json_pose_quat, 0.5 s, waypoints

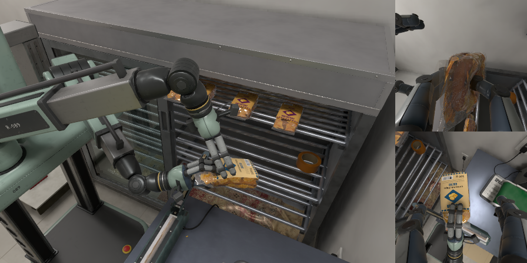R 690 74 408, 33 20 -92, 54 -84 1, 126, tips 0 -75 146, 12 74 147, -12 74 147. L 678 85 310, 87 44 24, 22 10 -97, 7, tips 0 14 144, 12 -10 145, -12 -10 145. Camera 865 -420 899, -35 69 -63, 89 45 0
{"right": {"position": [0.690, 0.074, 0.408], "rotation": [0.051, -0.940, -0.278, -0.192], "gripper": 0.126, "thumb": [0.000, -0.075, 0.146], "index": [0.012, 0.074, 0.147], "middle": [-0.012, 0.074, 0.147]}, "left": {"position": [0.678, 0.085, 0.310], "rotation": [0.670, -0.525, 0.320, -0.416], "gripper": 0.007, "thumb": [0.000, 0.014, 0.144], "index": [0.012, -0.010, 0.145], "middle": [-0.012, -0.010, 0.145]}}

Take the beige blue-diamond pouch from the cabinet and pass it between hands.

{"right": {"position": [0.694, 0.078, 0.407], "rotation": [0.052, -0.944, -0.259, -0.197]}, "left": {"position": [0.687, 0.075, 0.310], "rotation": [0.661, -0.508, 0.337, -0.437], "gripper": 0.000, "thumb": [0.000, 0.008, 0.141], "index": [0.012, -0.007, 0.144], "middle": [-0.012, -0.006, 0.143]}}
